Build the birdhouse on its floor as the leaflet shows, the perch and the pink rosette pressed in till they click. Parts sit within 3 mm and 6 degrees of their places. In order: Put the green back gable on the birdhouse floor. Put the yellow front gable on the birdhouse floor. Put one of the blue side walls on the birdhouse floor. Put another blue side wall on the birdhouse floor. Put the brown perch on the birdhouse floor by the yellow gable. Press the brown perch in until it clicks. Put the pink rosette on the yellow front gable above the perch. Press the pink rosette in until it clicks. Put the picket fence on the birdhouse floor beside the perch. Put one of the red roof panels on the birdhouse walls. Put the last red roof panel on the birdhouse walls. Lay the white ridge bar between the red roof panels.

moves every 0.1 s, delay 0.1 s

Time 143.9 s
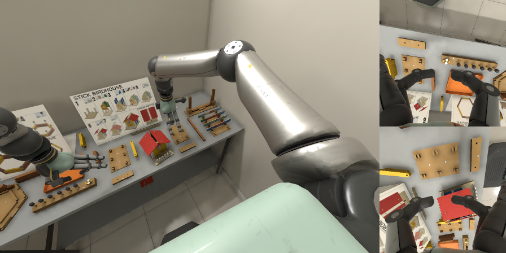C547 R473630381500600500540500408030t500475629i523602629m500523631r477603629e532534340 L390627302500600500417500444028t500524629i523397629m500478630r477399631e364530238

R520500495500504500500 B507493519
R521499493500504500500 B507493520
R522499492500504500500 B507493521
R521499492500504500500 B508492522
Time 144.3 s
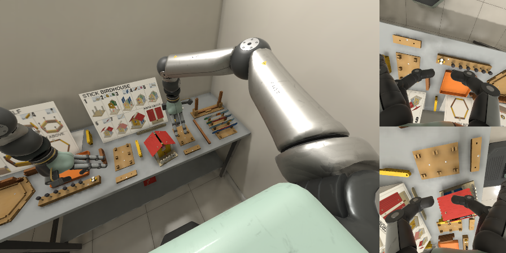C547 R481630379500600500535500406030t500475629i523602629m500523631r477603629e541533342 L390627302500600500417500444028t500524629i523397629m500478630r477399631e364530237

R521499491500505500500 B509492523
R523500492500505500500 B509492524
R523501491499505500500 B508492524
R522499490499505500500e520497499 B508492524
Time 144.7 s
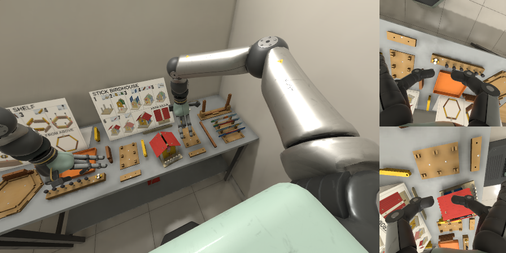C547 R490630376500600500528500404030t500475629i523602629m500523631r477603629e552533343 L390627302500600500417500444028t500524629i523397629m500478630r477399631e364530237

R523498489500505500500 B509492524
R523499489500505500500 B509491525
R523500489500505500500 B509491525
R523500489500505500500 B509492525
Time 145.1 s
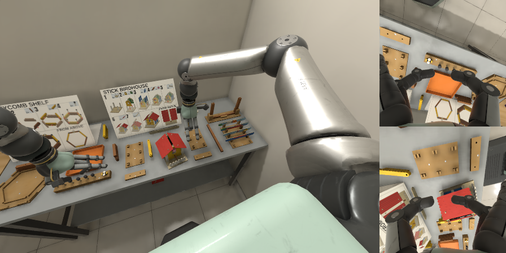C547 R499630372500600500521500402030t500475629i523602629m500523631r477603629e563532342 L390628302500600500417500444028t500524629i523397629m500478630r477399631e364530238

R522499487500505500500 B509492525
R521499487500504500500 B509491525
R521499487500504500500 B509491524
R521500488499505500500 B509492524
